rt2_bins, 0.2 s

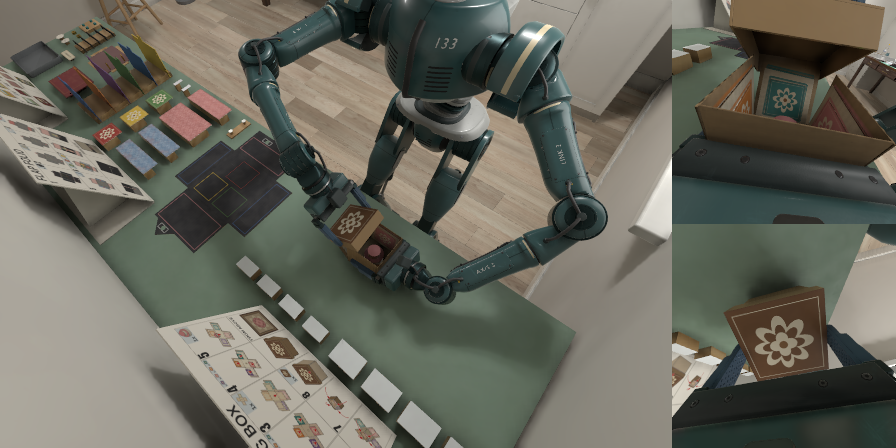R 467 83 938, -11 59 -80, -99 -7 9, 106. L 462 133 855, 2 -98 -22, -100 -2 -1, 100. Base. Camera 753 365 1643, -32 -38 -87, -67 74 -8

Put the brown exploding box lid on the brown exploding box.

0 128 130 129 125 128 128 20 128 128 128 128 128 128 35 128 128 128
